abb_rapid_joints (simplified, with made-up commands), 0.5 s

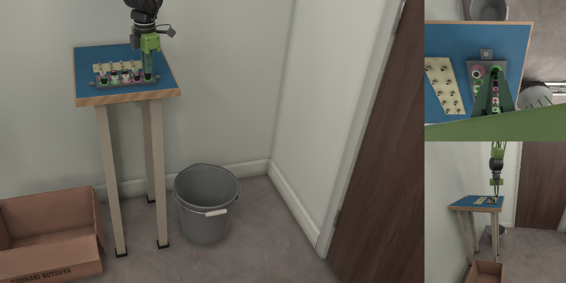R joints 9 62 97 0 22 21, 891 -134 831, 0 0 -100, -50 -87 0, 12. Torso joints 816. Camera -46 -848 1401, 73 37 -58, 47 -88 4
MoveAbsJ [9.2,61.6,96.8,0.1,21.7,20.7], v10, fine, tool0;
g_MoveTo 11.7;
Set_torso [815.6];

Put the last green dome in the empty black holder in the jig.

MoveAbsJ [9.1,62.1,96.6,0.1,21.3,20.7], v20, fine, tool0;
g_MoveTo 9.0;
